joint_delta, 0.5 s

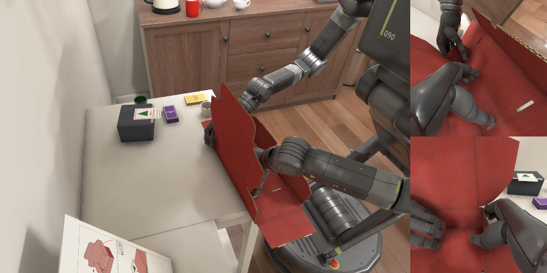R joints 7 20 -25 97 18 -31 51, 499 -92 809, 30 63 -72, 95 -22 21, 46, tips 16 30 126, 20 87 128, 4 94 126, -13 99 122, -28 98 106. L joints 43 30 -63 87 69 -49 -52, 469 49 796, 27 -2 -96, -3 100 -3, 90, tips 15 6 124, 21 -99 125, 4 -98 125, -12 -99 121, -27 -98 106. Torso joints 342. Base. Camera 735 518 1444, -20 -71 -68, -96 27 0

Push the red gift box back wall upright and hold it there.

R460462521487409586482535t499468498i501508497m500501499r500497500l500498501 L499493489487489493500485t501486502i502518502m500500500r500500500l500499499 B500500500
